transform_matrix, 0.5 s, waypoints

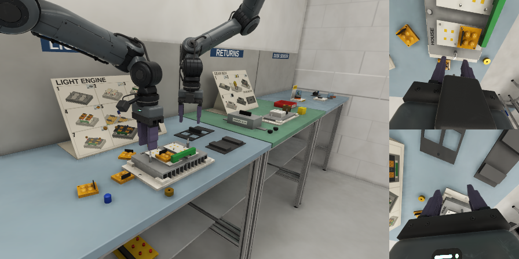R 292 -183 115, 0 0 -100, -81 -59 0, 61. L 215 89 107, 0 0 -100, -100 5 0, 39. Base. Camera -316 488 381, 62 -72 -32, -74 -67 5
right matrix: 0.590 -0.807 -0.001 0.292 -0.807 -0.590 0.003 -0.183 -0.003 -0.001 -1.000 0.115; gripper: 0.061
left matrix: -0.051 -0.999 0.001 0.215 -0.999 0.051 0.001 0.089 -0.001 -0.001 -1.000 0.107; gripper: 0.039
base: 0.000 0.000 0.000

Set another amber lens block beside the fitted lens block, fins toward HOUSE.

right matrix: 0.590 -0.807 -0.002 0.292 -0.807 -0.590 0.002 -0.183 -0.003 0.000 -1.000 0.115
left matrix: -0.308 -0.951 0.000 0.256 -0.951 0.308 0.000 0.267 0.000 0.000 -1.000 0.050; gripper: 0.062
